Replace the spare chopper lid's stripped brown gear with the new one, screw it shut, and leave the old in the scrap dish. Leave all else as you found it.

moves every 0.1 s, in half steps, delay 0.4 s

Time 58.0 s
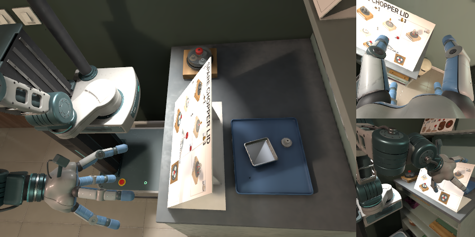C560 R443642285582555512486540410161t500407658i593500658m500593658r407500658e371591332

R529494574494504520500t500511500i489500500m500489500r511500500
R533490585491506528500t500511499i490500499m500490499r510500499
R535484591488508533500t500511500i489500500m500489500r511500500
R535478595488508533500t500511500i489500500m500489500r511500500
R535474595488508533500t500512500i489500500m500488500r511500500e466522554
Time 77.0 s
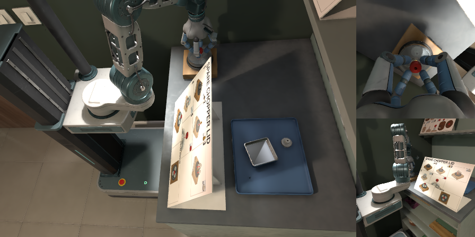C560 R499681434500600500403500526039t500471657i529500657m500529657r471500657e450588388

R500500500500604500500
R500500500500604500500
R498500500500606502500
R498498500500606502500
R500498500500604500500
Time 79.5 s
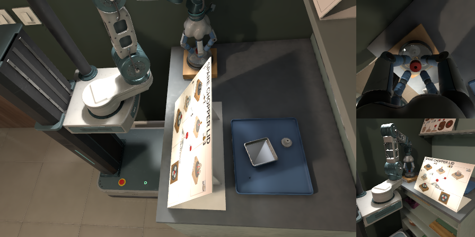C560 R499681434500600500509500400041t500471657i530500657m500530657r470500657e440587403

Rt500504500i496500500m500496500r505500500
Rt500504500i496500500m500496500r505500500
Rt500505500i496500500m500496500r505500500
Rt500499500i495500500m500496500r499500500
Rt500502499i497500499m500498499r503500498
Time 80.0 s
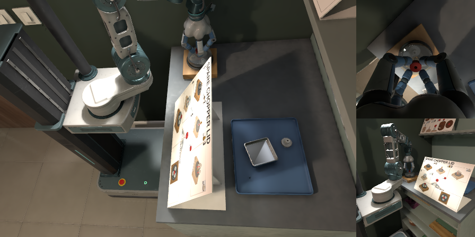C560 R499681434500600500509500400031t500476657i525500657m500525657r476500657e440587403

Rt500506497i492500496m500492496r510500495
Rt500508496i490500494m500490495r513500494
Rt500507497i490500495r512500495
hold
R500500500500494500500
R500502500500486500500
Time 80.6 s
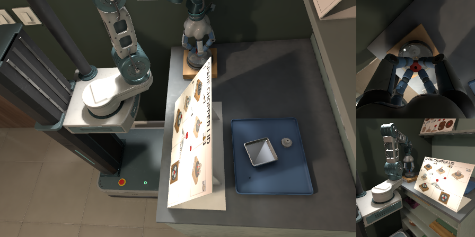C560 R499681434500600500509500400025t500478657i522500658m500522657r478500657e440587403

R500502498500468500500
R500502498500448500500
R500502500500426500500t500507497i489500495m500489495r512500495
R500502500500408500500t500508496i487500494m500488494r514500494
R500502500500398500500t500509496i486500494m500487494r515500493
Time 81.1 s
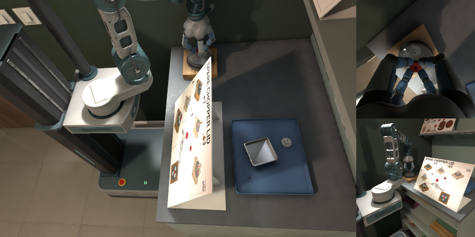C560 R499681434500600500517500401024t500479657i522500657m500522657r479500657e440587403

R500502500500396500500
R500500500500396500500
R500500500500398500500
R500502500500398500500
R500502500500398500500
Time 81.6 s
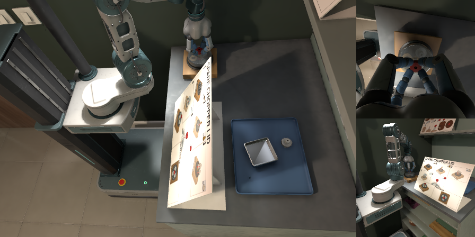C560 R499681434500600500576500435023t500479657i521500657m500521657r479500657e442587399

R500500500500398500500
R500500500500398500500
R500500500500398500500
R500500500500398500500
R500502500500398500500
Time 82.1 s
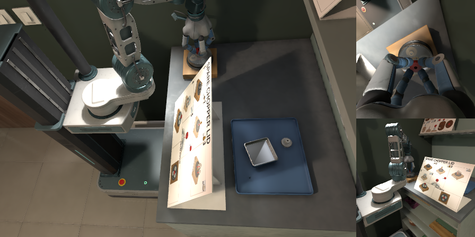C560 R499681434500600500594500535023t500479657i521500657m500521657r479500657e444587395

R500500500500398500500
R500500500500398500500
R500500500500398500500
R500500500500398500500
R500500500500398500500
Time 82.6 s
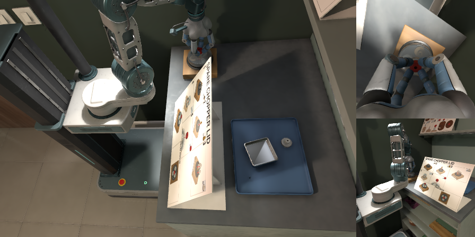C560 R499681434500600500525500597023t500479657i521500657m500521657r479500657e447588392

R500500500500398500500
R500498500500398500500
R500498500500398500500
R500498500500400498500
R500498500500410498500
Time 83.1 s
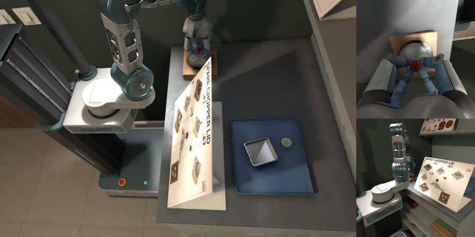C560 R499681434500600500435500576023t500479657i521500657m500521657r479500657e449588389

R500498498500426500500
R500498498500456500500
hold
hold
hold
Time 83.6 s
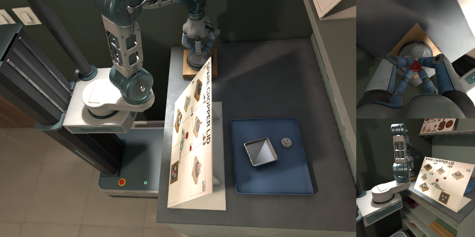C560 R499680434500600500400500496023t500479657i521500657m500521657r479500657e450589388

R500498500500504500500t500504498i493500497m500493497r508500497
R500498500500506500500t500499500i501500500m500499500r501500500
R500498500500512500500t500498500i502500500m500502500r498500500
R500498500500524500500t500496500i504500500m500504500r496500500
R500498498500556500500t500493500i507500500m500507500r492500500
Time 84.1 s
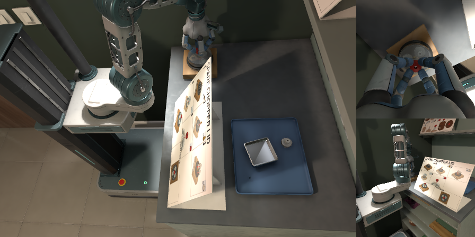C560 R499680434500600500401500484023t500479657i521500657m500521657r479500657e450589387

R500500498500586500500m500507500
R500500500500600500500m500504500
R500500502500602500500m500502500
R500500500500602500500
R500500500500602500500
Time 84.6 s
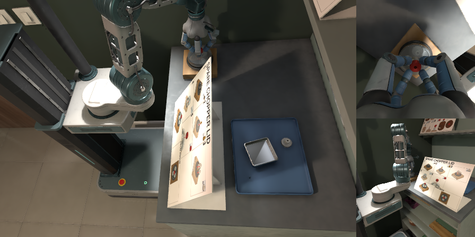C560 R499680434500600500401500516035t500473657i527500657m500527657r473500657e450588388

R500500500500602500500
R500500500500602500500
R500500500500602500500
R500500500500602500500
R500500500500602502500
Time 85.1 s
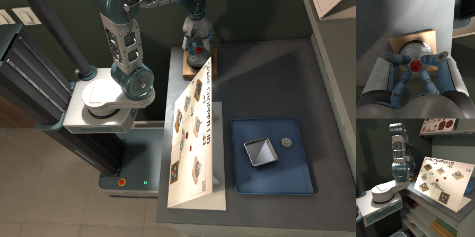C560 R499680434500600500457500590040t500470657i530500657m500530657r470500658e448588389

R500500500500602500500
R500500500500602500500
R498500500500602500500
R500500500500602500500
R500500500500602500500
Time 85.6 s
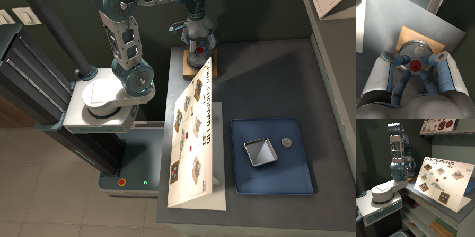C560 R499680434500600500550500587040t500470657i530500657m500530657r470500658e447588392

R500500500500602500500
R500500498500600500500e493500505
R500500498500600500500
R500500500500602500500
R500500502500602500500
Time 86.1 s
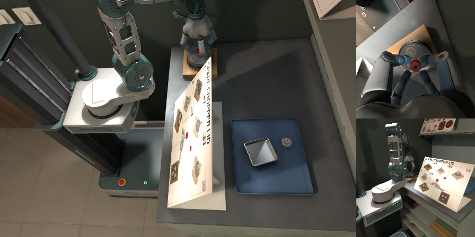C560 R499680434500600500600500508040t500470657i530500657m500530657r470500658e444587396

R500498500500602500500
R500498498500602500500
R500500500500600498500
R500500502500592498500
R500500500500578500500
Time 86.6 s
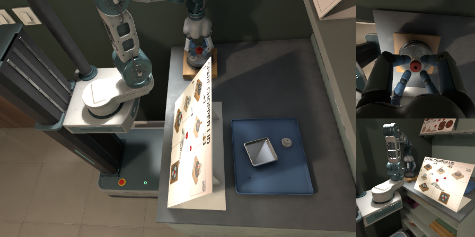C560 R499680434500600500564500423040t500470657i530500657m500530657r470500658e442587399

R500500498500546500500
R500500500500516500500
hold
R500500500
hold
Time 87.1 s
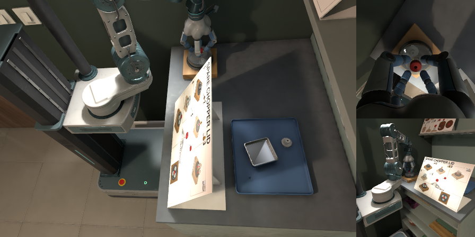C560 R499680434500600500487500401040t500470657i530500657m500530657r470500658e439587403

hold
Rt500504500i495500500m500496500r506500500
hold
Ri495500500
Rt500504501i495500500m500496501r506500500
Rt500504501i495500500m500496501r506500500
Rt500504500i495500500m500496500r506500500
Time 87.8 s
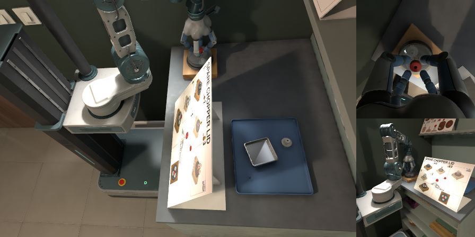C560 R499680434500600500484500401037t500472657i528500657m500528657r472500658e439587404

Rt500506500i495500500m500494500r501500500
Rt500501500i500500499m500494500r500500499
Rt500502499i496500499m500497499r505500498
Rt500505497i491500496m500492496r512500495
Rt500508496i487500495m500489494r515500494
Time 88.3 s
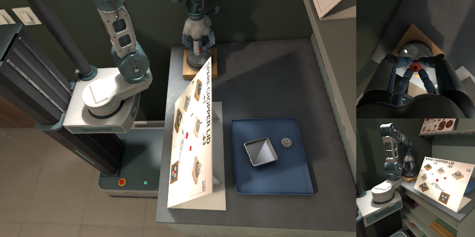C560 R499680434500600500485500401027t500477658i522500658m500523658r478500659e439587404

Ri488500494
R500500500500498500500
R500502500500492500500i488500494
R500502500500478500500
R500502500500458500500m500489495
R500500500500436500500t500508496i486500494m500488494r515500493
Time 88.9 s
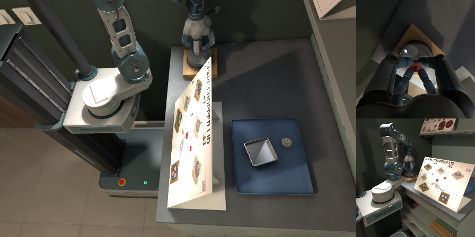C560 R499680434500600500485500401023t500479657i521500658m500521658r479500658e439587404

R500500500500414500500t500509496i485500493m500486493r516500493
R500502500500402500500t500510495i484500492m500485492r517500492
R500500500500400500500
R500500500500398500500
R500500500500398500500
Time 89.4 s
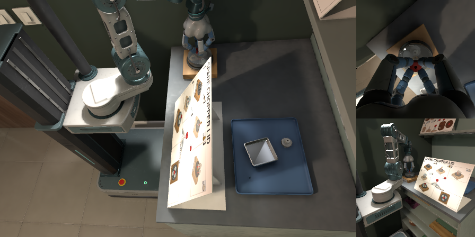C560 R499680434500600500524500403023t500479657i521500657m500521658r479500658e440587402

R500500500500398500500
R500500500500398500500
R500500500500398502500
R500500500500398502500
R500500500500398500500
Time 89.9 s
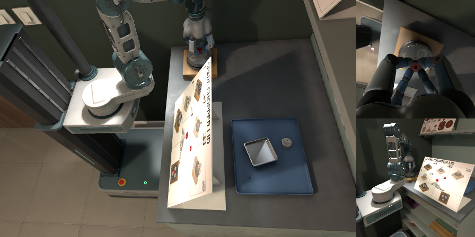C560 R499680434500600500589500454023t500479657i521500657m500521657r479500658e442587398

R500500500500398500500
R500500500500398500500
R500500500500398500500
R500500500500398500500
R500500500500398500500
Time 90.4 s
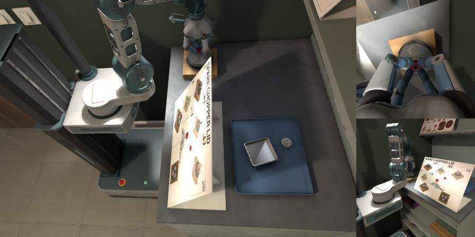C560 R499680434500600500583500555023t500479657i521500657m500521657r479500658e445587394

R500500500500398500500
R500500500500398500500
R500500500500398500500
R500500500500398500500
R500500498500400500500
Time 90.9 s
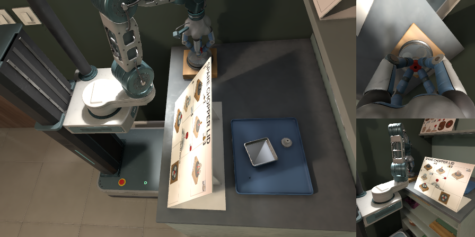C560 R499680434500600500502500600023t500479657i521500657m500521657r479500658e447588391

R500500498500400500500
R500498500500404500500
R500498500500414500500
R500496500500440500500
R500496500500474500500
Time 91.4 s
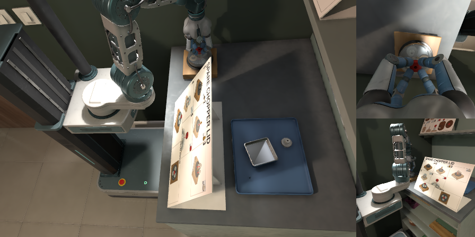C560 R499680434500600500419500559023t500479657i521500657m500521657r479500658e449588389

R500496500500494500500
hold
hold
hold
R500486498
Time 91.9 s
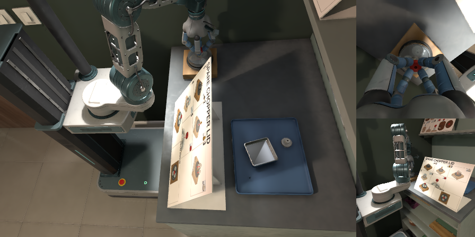C560 R499679434500600500400500509023t500479657i521500657m500521657r479500658e450589388

R505474495500502500500
R523474481500508500500
R544482467500514500500
R564500452500520500500
R574516442500526500500
R578526440500530500500
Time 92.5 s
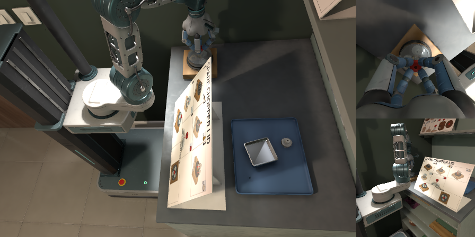C560 R499676433500600500400500509023t500479657i521500657m500521657r479500658e449588387

R577530438500534498500
R576534440500534498500
R576538440500534498500
R574542442500532498500
R571546445500528498500
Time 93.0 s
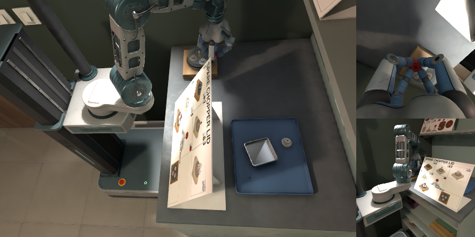C560 R516677421499600500404499529023t500479657i521500657m500521657r479500658e457590386

R558554456500524498500
R542558467500518498500
R523552483500510498500
R507542496
R500532500
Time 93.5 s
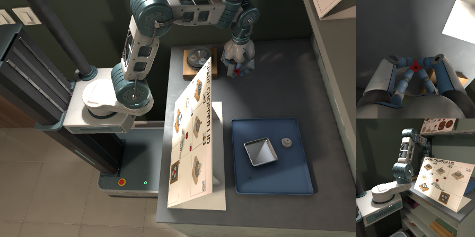C560 R536688404499600500417499556023t500479657i521500657m500521657r479500658e472597384

R498524500
R500512500
hold
hold
hold
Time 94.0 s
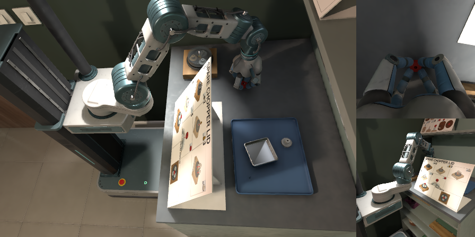C560 R542701400500600500423500564023t500479657i521500657m500521657r479500658e480603384

hold
Rt500504498i492499496m500492496r509499496
R500498500t500501500i501500500m500501500r501500500
Rt500498500i502500500m500502500r498500500
R500496500t500496500i504500500m500504500r496500500
R500486500t500489500i510500500m500510500r488500499
R498472500t500489500i510500500r488500499
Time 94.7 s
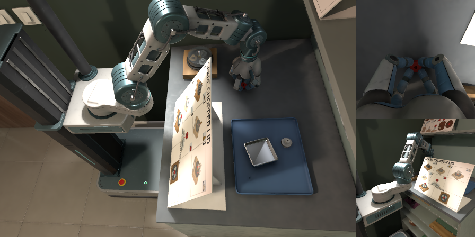C560 R542703400500600500423500563023t500479657i521500657m500521657r479500658e480603384

R495454503t500493500i507500500r492500499
R487442509500502500500
R468434525500504502500
R447434541500506502500
R433442554500508500500
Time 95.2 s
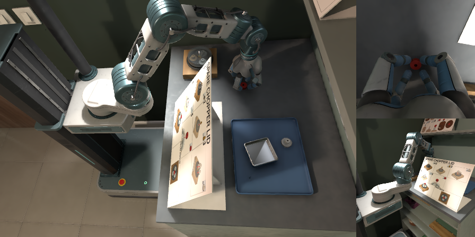C560 R542699400500600500423500563041t500469657i530500658m500530658r470500658e479602384

R424452558500508500500r501500500
R418460561498508502500
R417466564498510502500
R417470566500510502500
R419474563500508502500
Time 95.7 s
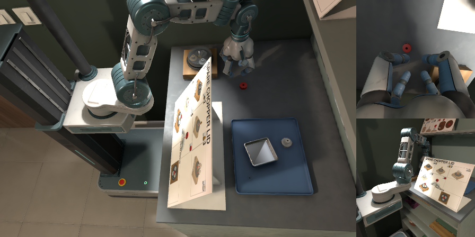C560 R531683408501600500426500567047t500467657i532500658m500533658r467500657e467594385

R426480558500506502500
R437488551500504502500
R454498536
R472506522500502502500
R488506511
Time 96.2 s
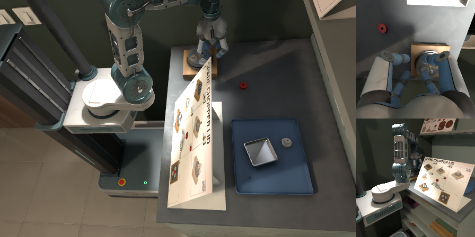C560 R510673425501600500432501573047t500467657i532500657m500533658r468500657e451588387

hold
hold
R500500498
hold
hold
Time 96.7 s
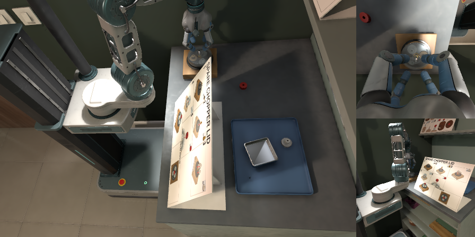C560 R499673434501600500434501575047t500467657i532500658m500533658r468500657e446588388

hold
R500516500
R498534502
R500542502
R500538500
R500532500
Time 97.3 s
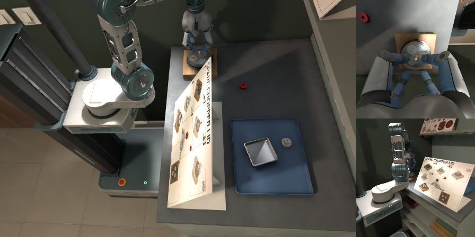C560 R499673434500600500434500575047t500467657i532500657m500533658r468500657e446588388

R498524498
R500514500
R500504500
hold
hold
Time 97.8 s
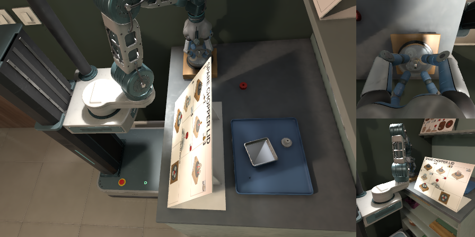C560 R499683434500600500434500575047t500467657i533500658m500533658r468500657e449588390

hold
Rt500504500i495500500m500495500r504500500
hold
Rt500504500i495500500m500495500
Rt500504500i495500500m500495500r504500500
Rt500504500i495500500m500495500r504500500
Rt500504500i495500500m500495500
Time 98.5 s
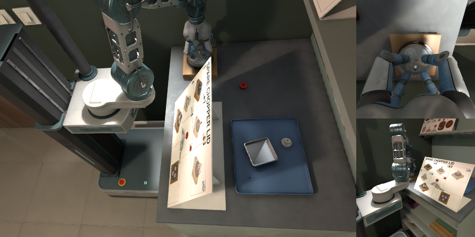C560 R498684434500600500434500575046t500468657i532500657m500532658r468500657e449588391

Rt500504500i495500500m500495500r504500500
Rt500501500i497500499m500497499r502500500
Rt500505498i492500496m500492496r507500497
Rt500508496i486500493m500486493r513500494
R500492500t500510495i484500492m500484492r515500493
R500478500i485500493m500485493
R500464500
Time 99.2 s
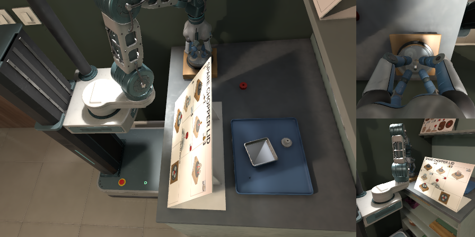C560 R498684434500600500433500575031t500474658i524500658m500524658r474500658e449588391

R500452500
R504442499
R512438498
R535454493
R571484486
R594516481
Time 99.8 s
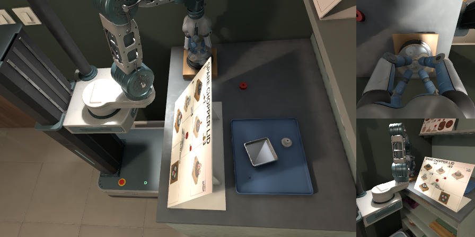C560 R498677434500600500433500575029t500475657i523500657m500523657r475500657e447588389

R600538482
R596552483
R594560481
R582570483
R565578487
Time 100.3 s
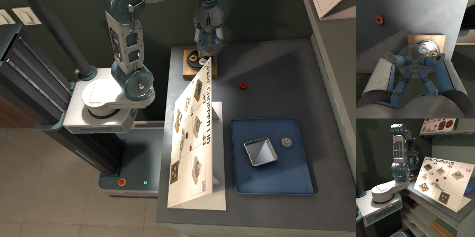C560 R512669431500600500433500575029t500475657i523500657m500523657r475500657e454589391

R544574493
R520562498
R504548499
R498534500
R498520500
